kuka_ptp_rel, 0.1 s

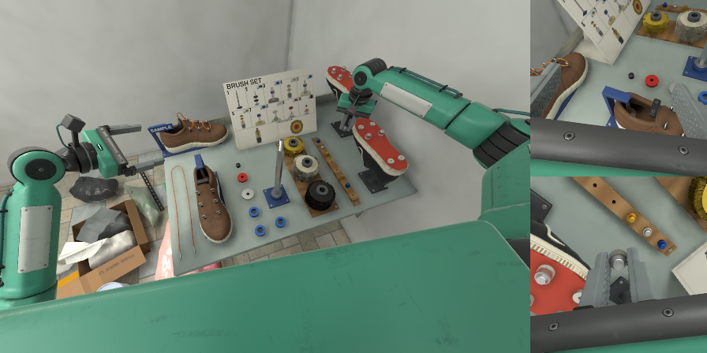R joints 66 54 -71 81 76 -86 56, 651 -420 218, 2 0 -100, 51 86 1, 17. L joints 10 35 2 124 74 -70 137, 550 231 353, 55 -71 -44, -83 -47 -29, 110. Torso joints 786. Base. Camera 125 -13 765, 54 -10 -83, -18 -98 0

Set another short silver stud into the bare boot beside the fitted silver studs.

R: PTP_REL {A1 0.86, A2 0.15, A3 -0.57, A4 -1.29, A5 0.52, A6 0.14, A7 -13.60}
R: GRIP(0.0)
